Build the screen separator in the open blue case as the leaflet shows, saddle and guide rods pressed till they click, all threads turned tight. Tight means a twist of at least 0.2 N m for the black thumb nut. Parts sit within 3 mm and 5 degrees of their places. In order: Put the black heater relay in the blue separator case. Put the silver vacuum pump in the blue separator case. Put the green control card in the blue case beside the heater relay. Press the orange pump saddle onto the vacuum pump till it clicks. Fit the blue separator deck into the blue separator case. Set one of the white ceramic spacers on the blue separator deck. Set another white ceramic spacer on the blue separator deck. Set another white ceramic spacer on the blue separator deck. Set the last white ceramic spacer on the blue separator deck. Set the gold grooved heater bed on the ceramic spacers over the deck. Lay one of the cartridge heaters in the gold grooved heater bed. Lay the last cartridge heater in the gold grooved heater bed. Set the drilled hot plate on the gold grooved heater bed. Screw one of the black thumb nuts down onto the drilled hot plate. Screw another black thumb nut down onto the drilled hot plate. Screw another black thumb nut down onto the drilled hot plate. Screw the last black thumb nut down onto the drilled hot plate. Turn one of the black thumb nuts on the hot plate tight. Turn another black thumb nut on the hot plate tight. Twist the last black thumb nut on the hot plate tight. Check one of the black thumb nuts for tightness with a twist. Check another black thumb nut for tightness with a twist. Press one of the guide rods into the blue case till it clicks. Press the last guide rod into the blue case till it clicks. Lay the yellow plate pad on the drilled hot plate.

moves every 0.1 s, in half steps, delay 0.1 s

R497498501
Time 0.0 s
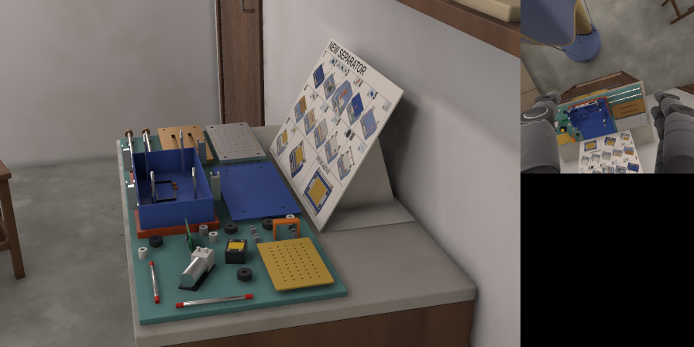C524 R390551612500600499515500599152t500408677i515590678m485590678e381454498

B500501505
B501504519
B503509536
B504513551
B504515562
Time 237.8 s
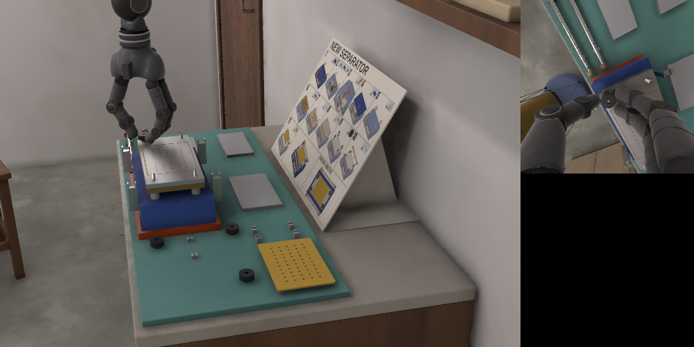C524 R441628596500600499598500479023t500476676i515522678m485522678e422482502

R496498499500418500500t500504500i500496500m500495500
R496498499500458500500t500505500i500496500m500499500
R497498501t500499500i500496500m500501500
Rt500502499i500499499m500498499
Rt500504498i500497499m500495499
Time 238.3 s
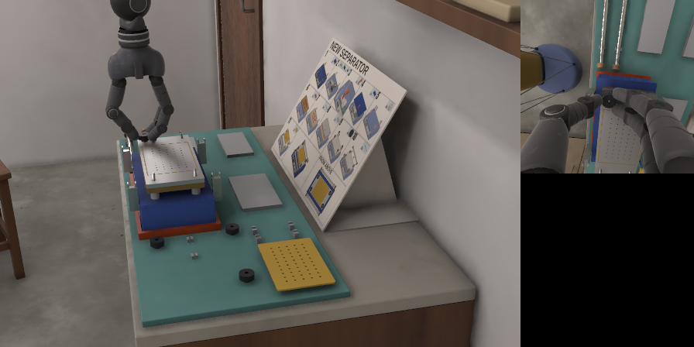C524 R441627596500600499597500526016t500480677i515518678m485519678e418479504

Rt500507497m500494498
R497498501500506500500t500506498i500497499
R497498503500540500500e512508496
R496498505500578500500i500496499
R496498505500598500500
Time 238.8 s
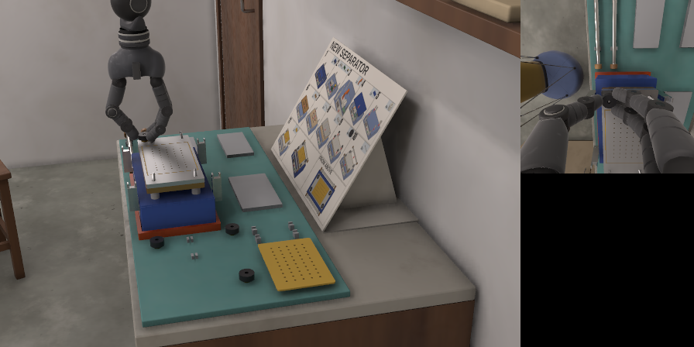C524 R441628596500600499600500507014t500481676i515518678m485518678e419479504

R499498504501604498500t500506498i500495498m500494498e534528486
R499498504499604497500t500507498i500494498m500493498
R499498504498604499500
R499498504500606500500e534530488
R501498504500606500500t500507497
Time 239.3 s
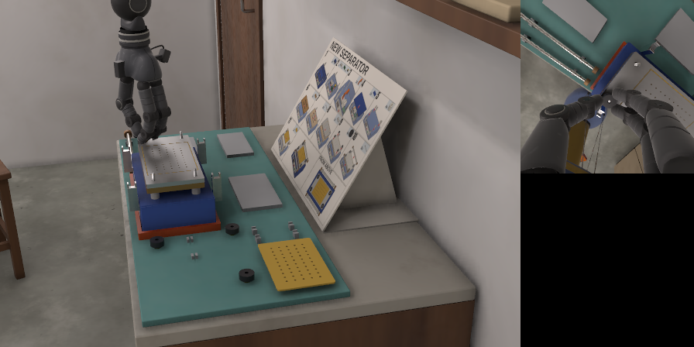C524 R441627597500600499565499424013t500482676i515517678m485517678e427486500

R499498502500604500500e529528491
R499498502500604500500
R499498502498606499500
R499498502498604499500e528530493
R500500500498602499500
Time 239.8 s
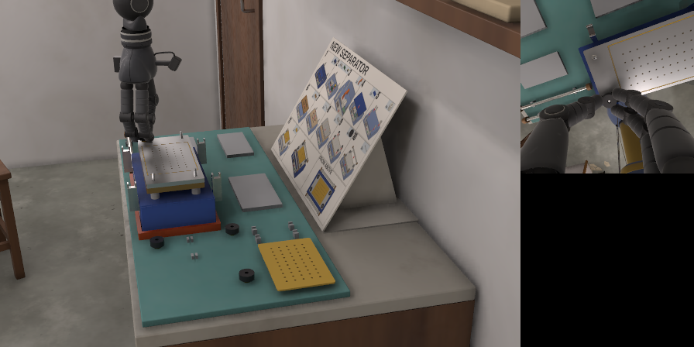C524 R442628597500600499475499403013t500482676i515517678m485517678e435493496

R500498500498600499500e527528490
R498498499500600500500
R498498499500600500500e523526489
R498498499498600499500
R498498499498600499500
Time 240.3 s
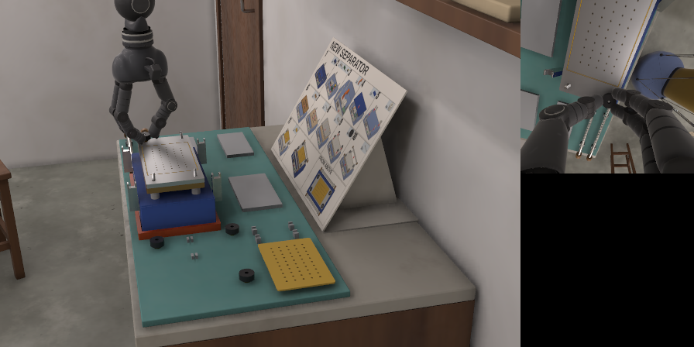C524 R442627597500600500408500461013t500482676i515517678m485517678e441500493

R498500499498602499500e522528491
R496498499500602500500
R496498499498600499500
R496500499498600499500e521526495
R496498499498600499500
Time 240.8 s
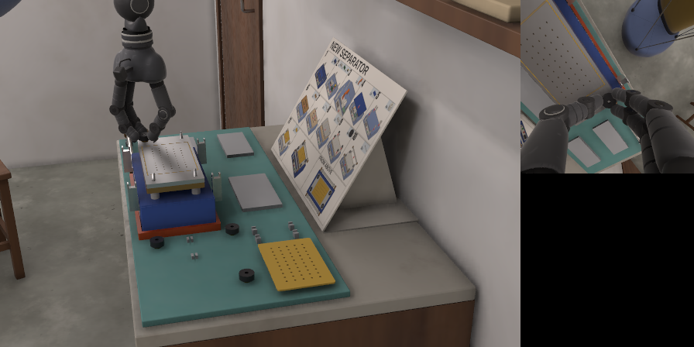C524 R442628596500600499413500549013t500482676i515517678m485517678e446507491

R496498501500600500500e517526493
R496500501500600500500
R494498500498600499500e516524497
R496500501498600499500
R495500502498600499500t500507498e515524499
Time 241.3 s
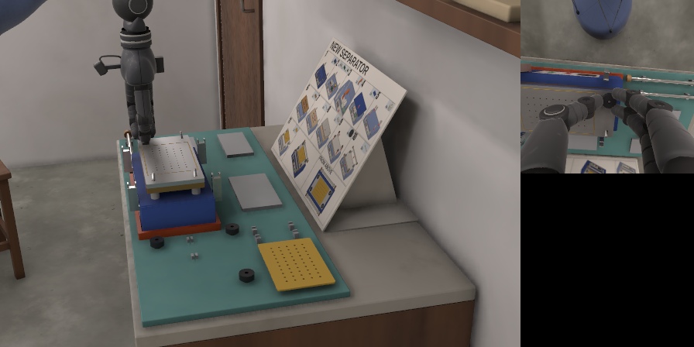C524 R442628595500600500485500599013t500482676i515517678m485517678e451513490

R495498502500600500500t500503499i500498499m500497499
R495500502500600500500t500499500i500501500m500501500e515524499
R496500501498590499500t500499500i500502500m500502500
R496498501498552499500t500497500i500503500m500503500
R497500501500518500500t500497500i500504500m500503500
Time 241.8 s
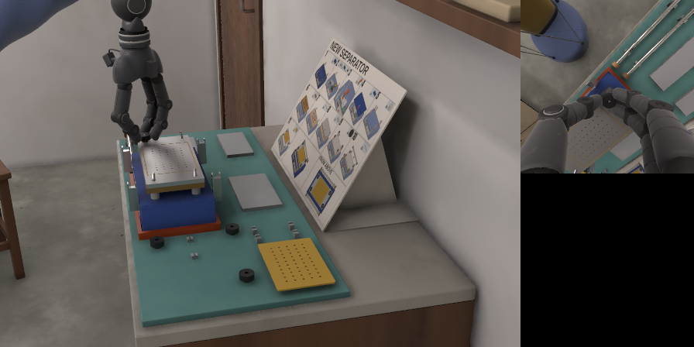C524 R441628596500600499564500577016t500480676i515518678m485519678e454518490

R497498501i500503500
R497498501m500502500
R497498501500486500500i500501500
R499498502500450500500t500499500i500501500
R501496503500418500500m500501500e489482502
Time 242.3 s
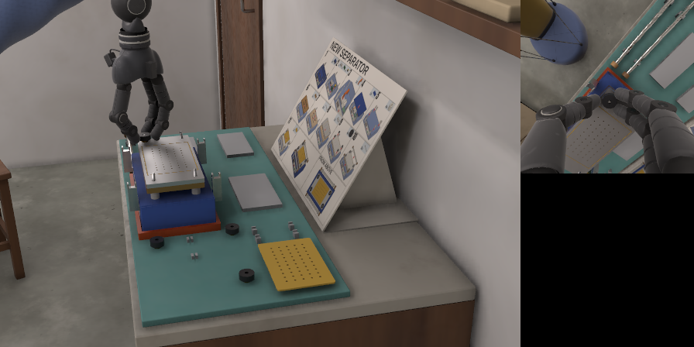C524 R441628596500600500560500580022t500477676i515522678m485522678e454519490

R501496504500404500500t500499500
R499496504500400500500t500499500e485476501
R499498502500398500500
R499498502500400500500
R499498502502400501500e487480500
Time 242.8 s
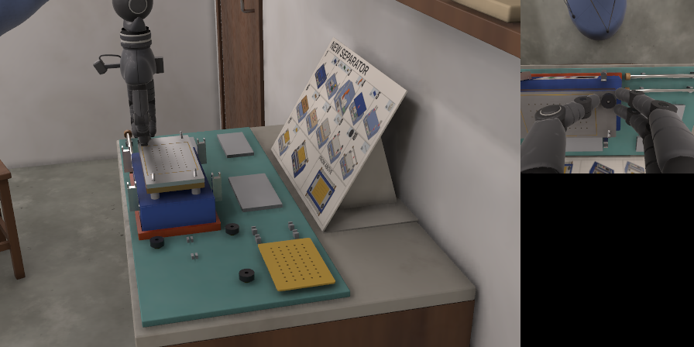C524 R442628596500600499476501597024t500476676i515522678m485523678e451513491

R499498502502400501500
R499496502501400498500
R499498504501400498500e484478505
R497498503500400500500
R497498503500400500500e484476505
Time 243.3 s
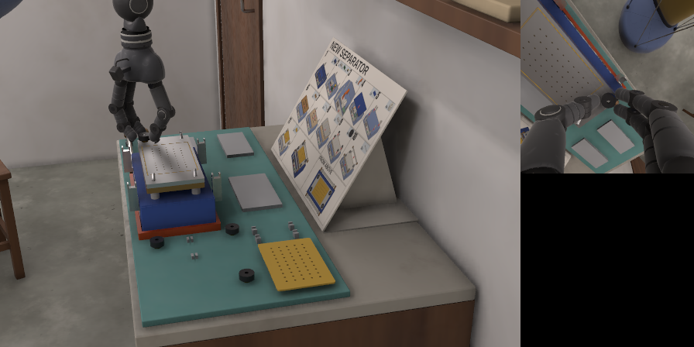C524 R442628596500600500409500541024t500476676i515522678m485523678e447507492

R499498504500400500500
R499498504500400500500e483478507
R497498503502400501500
R497496503502400501500e479476505
R497498501500400500500
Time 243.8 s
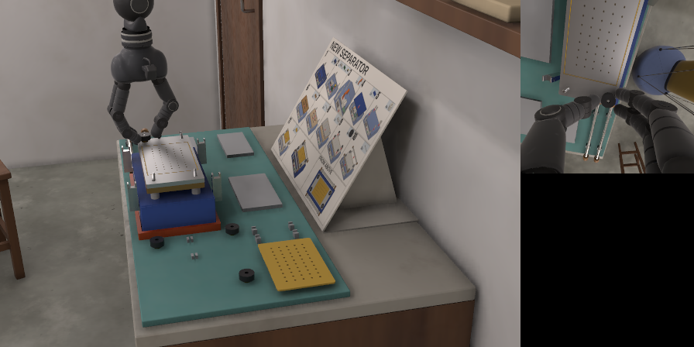C524 R442628597500600500412500453024t500476676i515522678m485523678e442501493

R497496503500400500500
R495498502500400500500e480478510
R495498502500400500500
R495498502500400500500e475474510
R497498503502400501500
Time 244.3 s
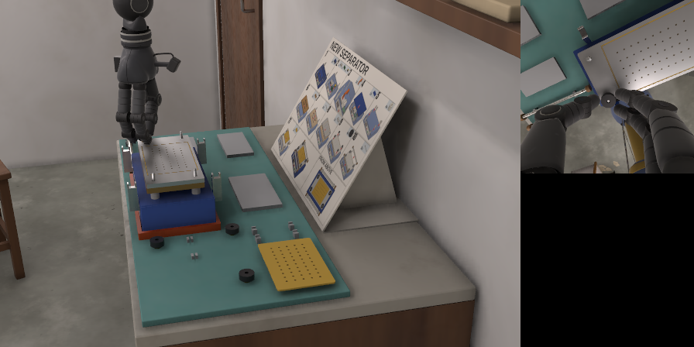C524 R441628597500600499483499401024t500476676i515522678m485523678e436494496

R497496501502400501500
R496498501500400500500e473474510
R496498501500398500500
R496498501500396500500
R498496499500396500500e473476512
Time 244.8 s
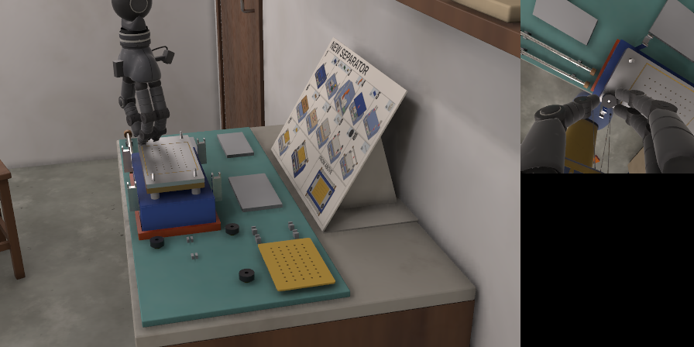C524 R441628597500600499569499427024t500476676i515522678m485523678e428487500

R498498499502396501500m500499500
R496496501502396501500t500504500i500496500m500495500e469474515
R496498501500396500500
R496496501500410500500t500504500i500496500m500495500
R496500499500450500500t500504500i500496500m500499500
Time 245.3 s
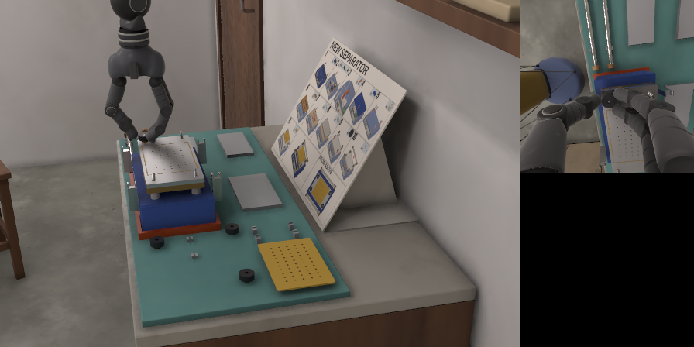C524 R441628596500600499599500513018t500479676i515519678m485519678e420480504

R498498499500484500500t500504500i500496500
Rt500499500i500501500m500499500
Rt500502499i500498499m500496499
Rt500506497i500496498m500494498
Rt500507497i500494498m500494498
Rt500505498i500496498m500495498
R497500503i500496499
hold
Rt500505499
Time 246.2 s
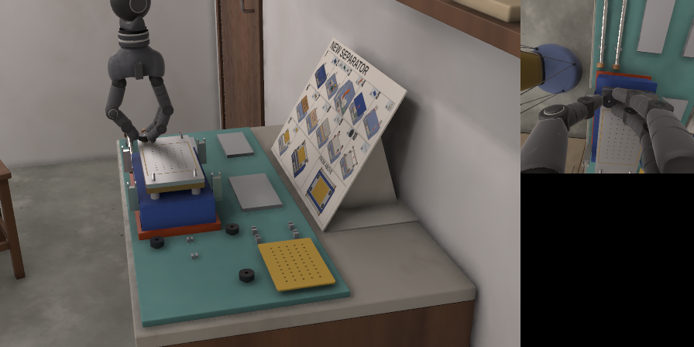C524 R441628596500600499597500526014t500481676i515518677m485517678e418479504

Rt500506498i500495498m500494498
R497498503500502500500t500507497i500494498m500493498
R497498503500534500500
R496498505500574500500e525520488
R498498506500600500500t500507498
R498500506501606498500e534528486
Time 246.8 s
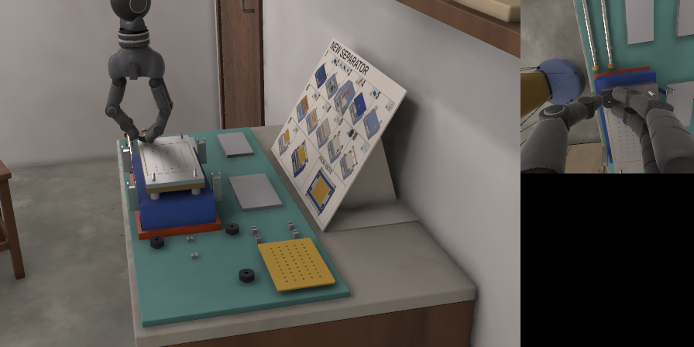C524 R441628596500600499600500492013t500482676i515517677m485518678e420480503

R498500506501606498500
R499498504500606500500e534528488
R501500504500606500500
R501500504498606499500
R499500502498604499500e531530490
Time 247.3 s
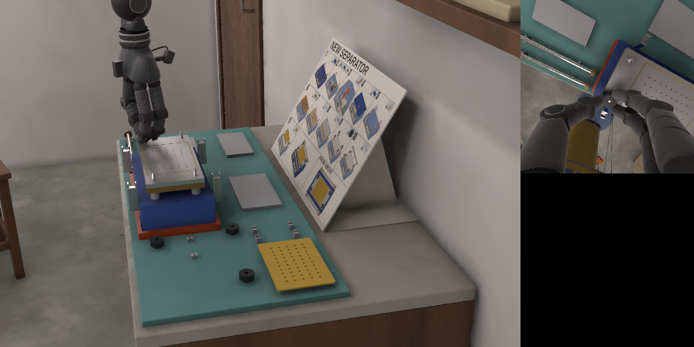C524 R441628597500600500551499414013t500482676i515517677m485518678e429487499

R499498502500604500500
R499498502500606500500e529530489
R500500500498604499500
R500500500498602499500
R500500500498600499500e527530490
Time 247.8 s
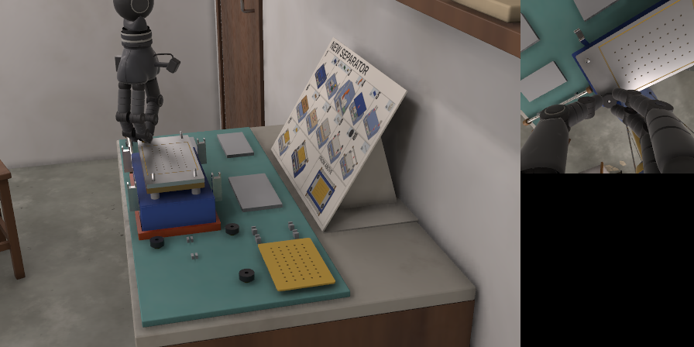C524 R442628597500600499460499408013t500482676i515517677m485517678e436494496

R498500499500600500500
R498498499500600500500e524528491
R498500499498602499500
R498500499498602499500e521526495
R496500499498600499500
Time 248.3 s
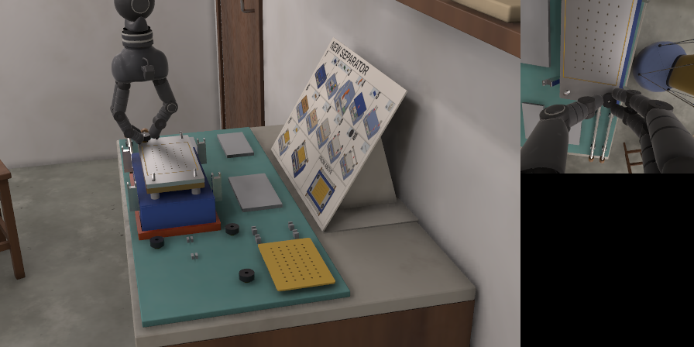C524 R442628596500600499403500477013t500482676i515517677m485517678e442501493

R496498499500600500500
R496500499500600500500e522528491
R496500499500600500500
R496500499498600499500
R496500501498600499500e518528496
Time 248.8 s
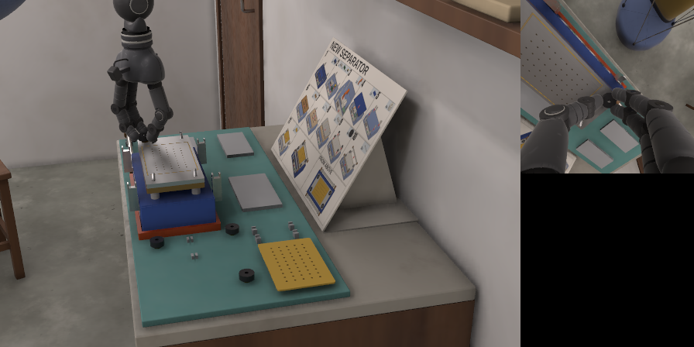C524 R442628596500600500422500562013t500481676i515517677m485517678e447508491

R496500501498600499500
R494500500500600500500e515524494
R494500500500600500500
R494500500500600500500
R495500502500602500500t500504499i500498500m500497499e515524499
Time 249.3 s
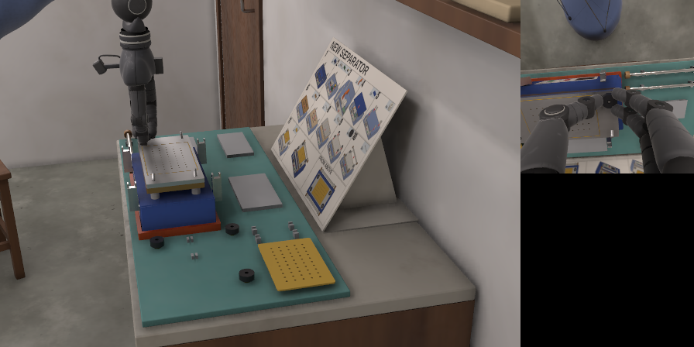C524 R441628596500600500501500600013t500482676i515517677m485517678e451514490

R495500502500600500500t500499500i500499500m500499500
R495500502498590499500t500498500i500502500m500501500
R495500502498556499500t500497500i500503500m500503500
R497500501500522500500t500496500i500504500m500504500
hold
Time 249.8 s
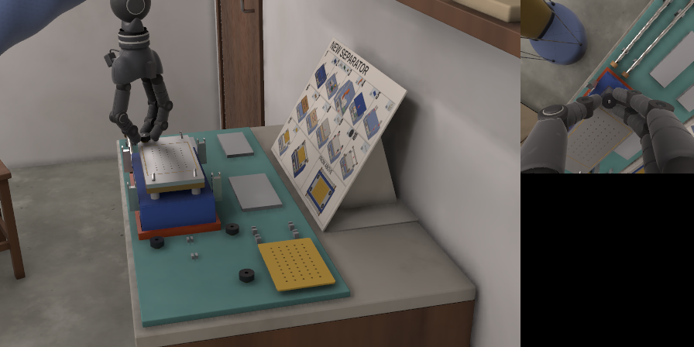C524 R441628596501600499566500575018t500479676i515519678m485519678e455520490

Rt500498500i500502500
R497496501500490500500
R499496504500456500500e491486501
R501496503500422500500m500501500
R501496503500406500500i500501500
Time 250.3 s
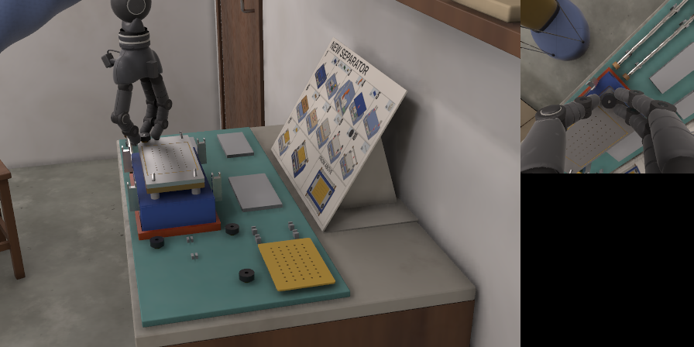C524 R441628596500600500549500587023t500476676i515521678m485522678e454519490

R499498502500402500500t500499500e489480502
R499498502500400500500
R499498502500398500500i500501500
R499498502500400500500e486480504
R499496502500400500500
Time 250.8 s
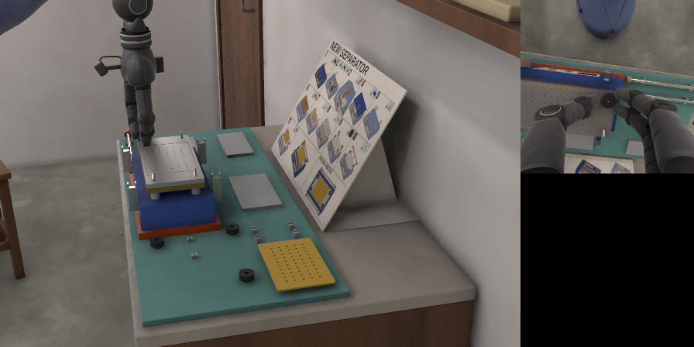C524 R442628596500600500462500593024t500476676i515522678m485523678e451513491

R499496502500400500500e484476505
R499498504500400500500
R499498504500400500500e484478505
R499498504500400500500
R499498502500400500500e482476502
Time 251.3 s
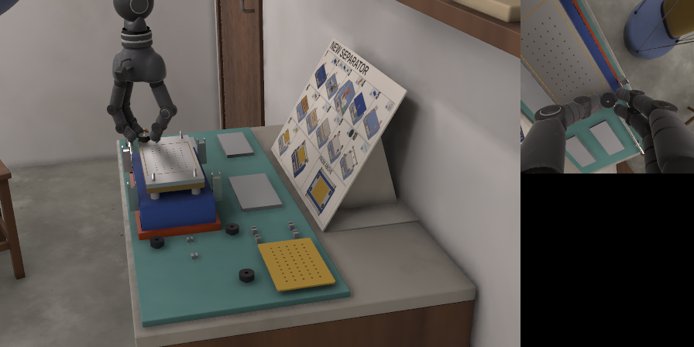C524 R442628596500600499404500527025t500476676i515523678m485523678e446506492

R497498503502400501500
R497498503502400501500e482476504
R497498503500400500500
R497498503500400500500
R494496504502400501500e481478506
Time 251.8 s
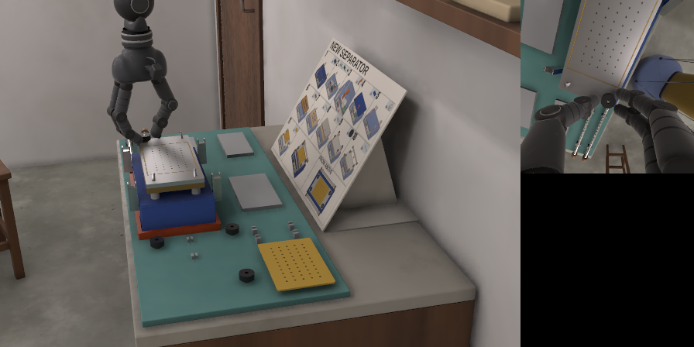C524 R442628596500600499420499440025t500476676i515523678m485523678e441500494

R495498502502400501500
R496498501501400498500
R497498501500400500500e478478509
R497498501500400500500
R495496502502400501500e475476510
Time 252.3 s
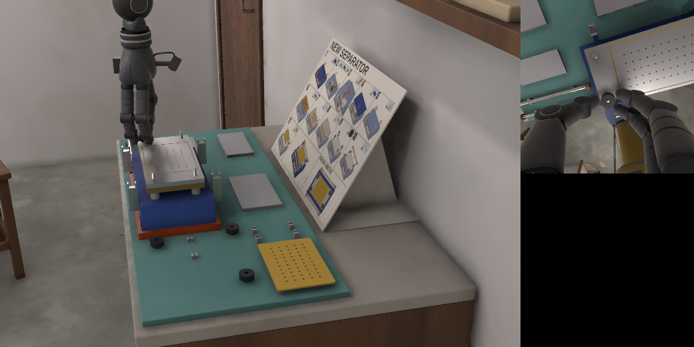C524 R442628597500600499498499400025t500476676i515523678m485523678e435493497

R496498501502400501500
R497496501500400500500
R497498501500400500500e474478514
R497498501500398500500
R496498501500396500500
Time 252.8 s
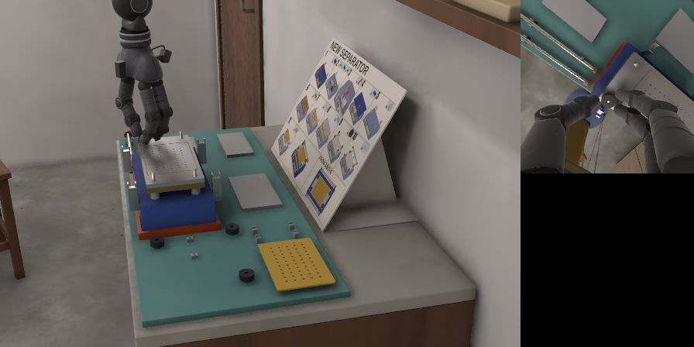C524 R441628597500600499578499437025t500476676i515523678m485523678e428486500

R496496499502396501500t500505500i500496500m500494500e470476513
R496496499502396501500
R496498499500402500500i500496500
R496500501500438500500t500505500i500495500m500494499
R497498501500476500500t500505500m500499499
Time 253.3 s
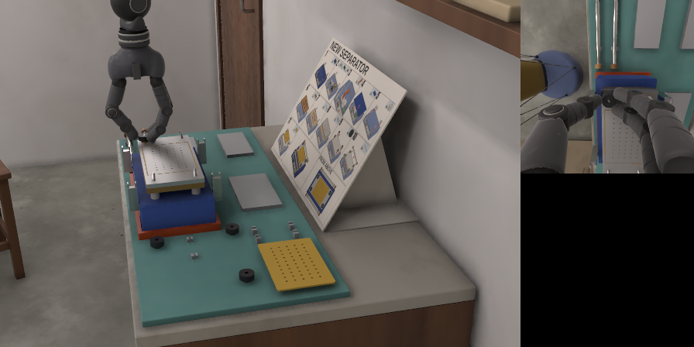C524 R441628596500600499597500523016t500480677i515519678m485518679e419480504

Rt500501500i500500501m500498499
Rt500503498i500498499m500496498
R497498503500508500500t500506497i500496498m500493498
R497498503500542500500m500494498
R496498505500578500500e524520491
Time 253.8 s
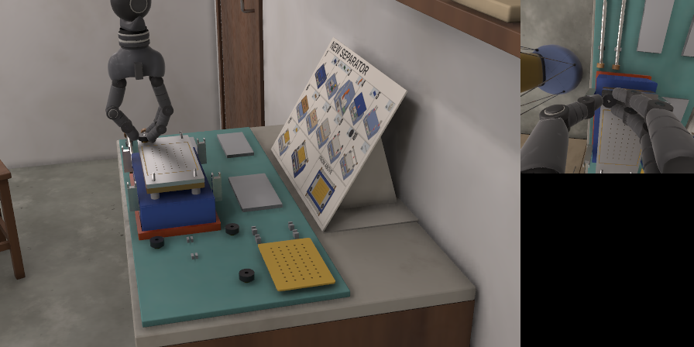C524 R441628596500600499598500522014t500481676i515518678m485517678e419479504

R498498506500598500500t500506498m500493498
R498498506499604497500t500507497i500495498
R498498506498604499500t500508497m500492497
R498498506500604500500e533528490
R501498504500604500500
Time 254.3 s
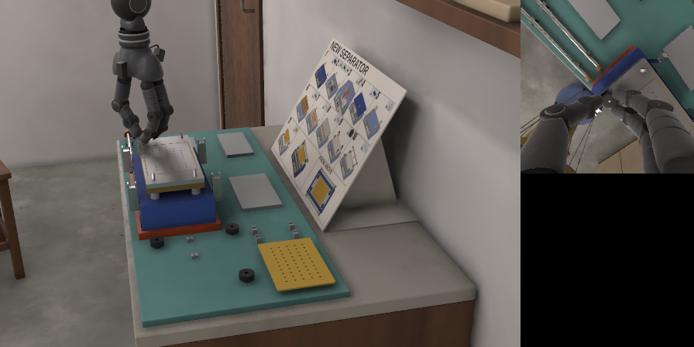C524 R441628597500600499578500438013t500482676i515518678m485517678e426485500

R499498504498606499500
R501498503498606499500e531530490
R501498503498604499500
R499498502501602498500
R499498502501600498500e527528490
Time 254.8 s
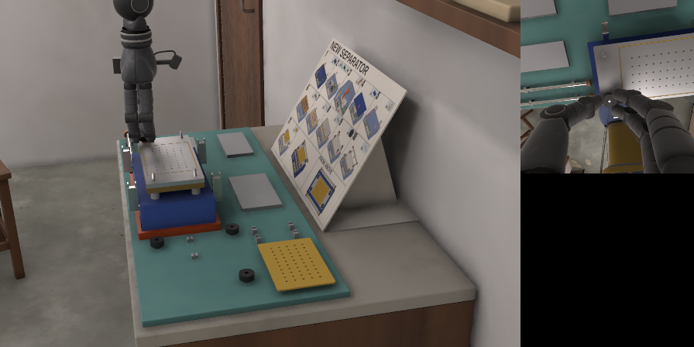C524 R442628597500600499495499400013t500482676i515518678m485517678e434492497

R500498500498600499500
R500498500498600499500e523526493
R500498500500600500500
R498498499500600500500e525528490
R498498499498602499500
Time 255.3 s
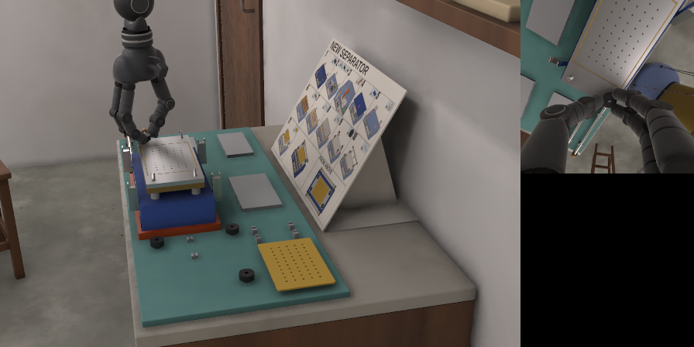C524 R442628597500600500418500443013t500482676i515518678m485517678e440499494

R498498499498602499500e521526495
R496498499500600500500
R496498499500600500500e520528490
R496498499498600499500
R496498501498600499500e518526496
